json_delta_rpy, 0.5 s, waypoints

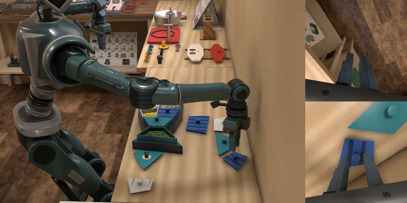R 505 -560 65, 0 1 -100, 80 60 0, 27. L 306 323 181, 0 1 -100, -36 93 1, 12. Base. Camera -176 -1565 847, 32 83 -45, 92 -38 -4

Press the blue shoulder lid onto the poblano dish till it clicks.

{"right": {"position": {"x": 3.8, "y": -7.1, "z": -0.8}, "rotation": {"roll": -0.2, "pitch": -0.2, "yaw": -1.2}}, "left": {"position": {"x": -0.1, "y": 0.1, "z": 0.1}}}
